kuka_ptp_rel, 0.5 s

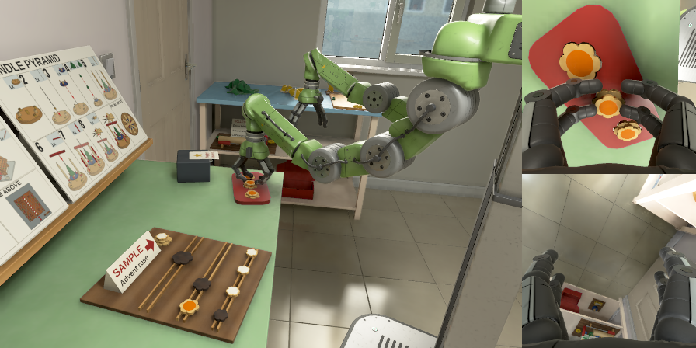R joints 15 24 73 16 121 147 53, 594 -330 130, 0 0 -100, 60 80 0, 126, tips 18 -74 147, 18 74 147, -18 74 147, -18 -74 147. L joints -14 34 18 61 118 150 139, 608 63 19, -1 0 -100, -99 -11 1, 20, tips 19 21 130, 18 -15 129, -18 -23 131, -18 22 131. Torso joints 613. Base. Camera 25 1065 566, 44 -80 -41, -86 -50 5

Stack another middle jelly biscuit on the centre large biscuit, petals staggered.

L: PTP_REL {A1 0.03, A2 -0.18, A3 -0.22, A4 0.23, A5 0.35, A6 -0.41, A7 0.31}
L: GRIP(19.9)
